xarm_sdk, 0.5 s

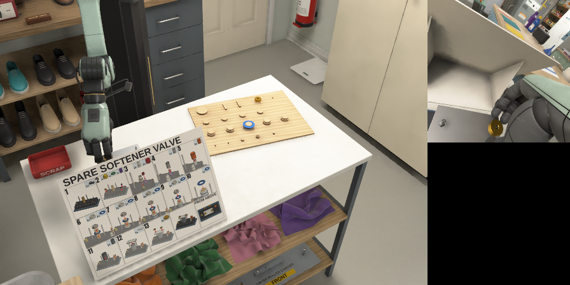R 665 271 154, 0 1 -100, 97 24 0, 34, tips 19 30 148, 31 83 150, 8 83 150, -13 48 79. Base. Camera 1536 791 1042, -73 -16 -66, -20 98 -1
arm.set_servo_cartesian([664.7, 271.1, 154.2, 179.9, -0.6, 103.8])
arm.set_gripper_position(249)
arm.move_thumb(19.4, 29.8, 148.5)
arm.move_index(31.0, 82.8, 150.1)
arm.move_middle(7.8, 82.5, 149.5)
arm.move_ring(-13.4, 48.4, 79.2)
base.move(0.0, 0.0, 0.0)

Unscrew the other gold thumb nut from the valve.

arm.set_servo_cartesian([665.3, 272.3, 154.4, 180.0, 0.1, 59.9])
arm.set_gripper_position(186)
arm.move_thumb(19.4, 35.8, 148.5)
arm.move_index(31.0, 75.8, 150.1)
arm.move_middle(7.8, 76.5, 149.5)
